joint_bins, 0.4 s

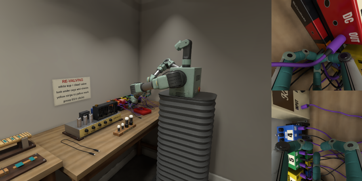R joints 117 36 -145 111 79 -71 -38, 567 -326 123, 46 -34 -82, -66 49 -57, 20, tips 0 -18 133, 16 9 132, -15 9 133. L joints 74 -6 -96 63 66 -83 -76, 638 -104 25, 57 -1 -82, 82 -2 57, 0, tips 0 6 130, 9 -3 135, -8 -3 135. Torso joints 423. Base. Camera -263 1154 482, 54 -83 -17, -84 -55 1

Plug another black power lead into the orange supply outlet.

134 183 153 155 134 89 107 36 128 128 128 128 128 128 128 128 128 128 130 127 136 128 123 135 24 128 142 136 147 117 142 107 116 142 128 128 128 128
